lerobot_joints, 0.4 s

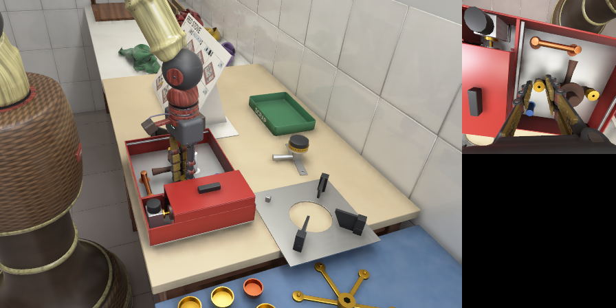R joints 25 17 38 96 0 30 -51, 498 -220 54, 0 0 -100, -43 90 0, 31. Torso joints 250. Base. Camera 473 -925 632, 15 80 -58, 99 -15 5
{"j1.pos": 25.3, "j2.pos": 16.8, "j3.pos": 37.6, "j4.pos": 95.7, "j5.pos": 0.2, "j6.pos": 29.6, "j7.pos": -50.9, "grip.pos": 23, "t1.pos": 250.1, "forward.pos": 0.0, "left.pos": 0.0, "turn_left.pos": 0.0}

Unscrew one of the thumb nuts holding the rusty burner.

{"j1.pos": 25.3, "j2.pos": 16.9, "j3.pos": 37.6, "j4.pos": 95.6, "j5.pos": 0.2, "j6.pos": 29.8, "j7.pos": 5.4, "grip.pos": 23, "t1.pos": 250.1, "forward.pos": -0.1, "left.pos": 0.0, "turn_left.pos": 0.0}
